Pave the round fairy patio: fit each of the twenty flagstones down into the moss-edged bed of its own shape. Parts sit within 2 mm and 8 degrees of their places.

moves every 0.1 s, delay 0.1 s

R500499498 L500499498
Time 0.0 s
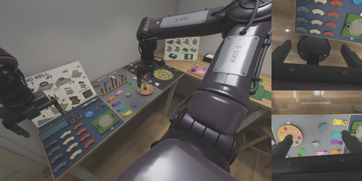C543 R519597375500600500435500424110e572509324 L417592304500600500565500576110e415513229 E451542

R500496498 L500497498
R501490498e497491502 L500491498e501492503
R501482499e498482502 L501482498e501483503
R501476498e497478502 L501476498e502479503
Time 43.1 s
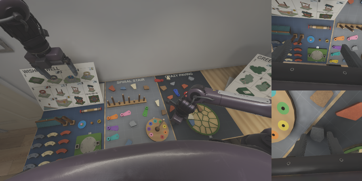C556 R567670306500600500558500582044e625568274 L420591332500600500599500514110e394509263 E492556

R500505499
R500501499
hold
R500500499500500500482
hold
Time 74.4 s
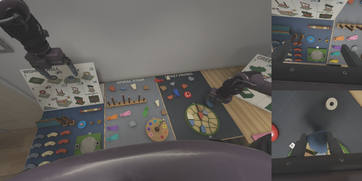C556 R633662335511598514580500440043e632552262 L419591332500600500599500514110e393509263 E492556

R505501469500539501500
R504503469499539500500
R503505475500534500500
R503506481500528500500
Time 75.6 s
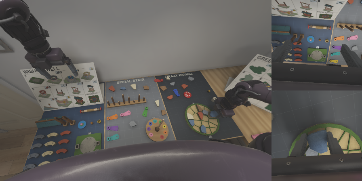C556 R637666316517599500500500400043e633551257 L419591332500600500599500514110e393509263 E492556

R499512499
R499507499500500500510
R500502499500500500507
hold
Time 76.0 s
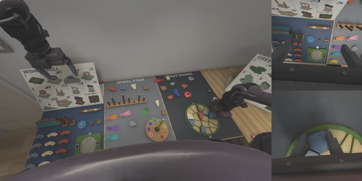C556 R637671316517599500500500400043e632552260 L419591332500600500599500514110e393509263 E492556

R499499499
hold
hold
hold
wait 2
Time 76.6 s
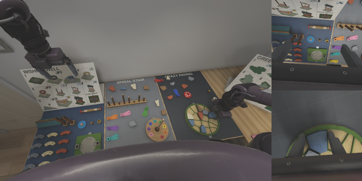C556 R637671316517599500500500400050e632552260 L419591332500600500599500514110e393509263 E492556

R499489499
R497481500500500500489
R486481505500497501500
R473486512500494502500
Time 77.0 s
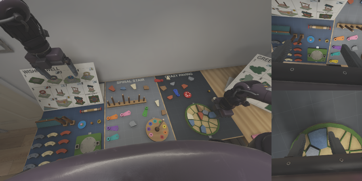C556 R636666316517599500500500400050e632551258 L419591332500600500599500514110e393509263 E492556

R462492519500493503500
R455497523499493503500
R453499523499493503500
R453499523500493503500
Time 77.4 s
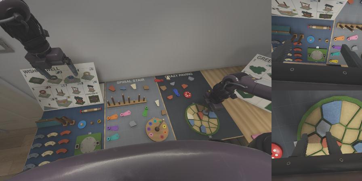C556 R618663326512599501511500401039e631553264 L419591332500600500599500514110e393509263 E492556

R453499522500493503500
R453498522499492503500e484507534
R453499523499492503500e482506534
R453499524500493503500e479507534
